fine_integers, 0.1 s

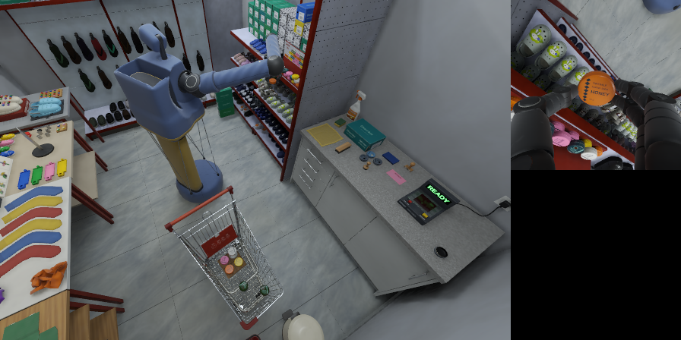R 760 -496 1183, 16 2 -99, -25 97 -2, 59, tips 0 -41 176, 15 41 178, -15 40 178. Base. Camera -858 -1294 2178, 52 31 -80, 53 -85 2
76035,-49650,118349,-3721,29604,34,5939,0,-4141,17637,1517,4070,17798,-1517,4026,17796,0,0,0

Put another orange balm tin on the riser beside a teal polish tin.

81660,-50785,120224,-3597,29581,-87,4450,0,-2940,17432,1517,3111,17688,-1517,3066,17685,0,0,0
